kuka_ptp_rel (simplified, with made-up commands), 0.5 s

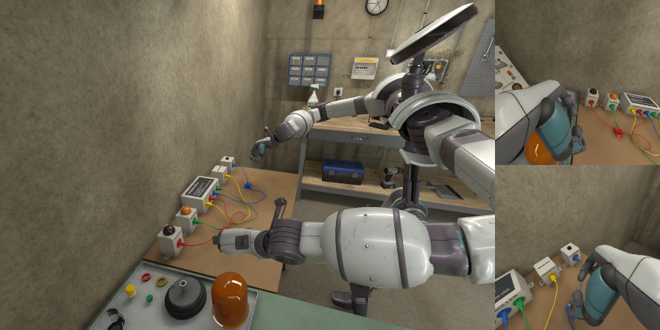R joints 73 44 -78 118 26 -89 143, 688 -107 154, 41 42 -81, 53 -83 -17, 11, tips 24 36 133, 26 81 136, 9 54 93. L joints 72 99 -80 107 115 -21 23, 571 550 229, 22 -61 -76, -94 -35 0, 12, tips 24 -36 133, 26 -81 136, 9 -55 93. Torso joints 547. Base. Camera 388 1070 803, 24 -84 -49, -96 -27 -1

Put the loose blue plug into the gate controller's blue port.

R: PTP_REL {A1 -1.75, A2 20.48, A3 -1.52, A4 6.62, A5 -0.97, A6 26.97, A7 -15.82}
L: PTP_REL {A1 0.09, A2 0.04, A3 0.03, A4 -0.01, A5 0.14, A6 -0.03, A7 -0.12}
L: GRIP(11.7)
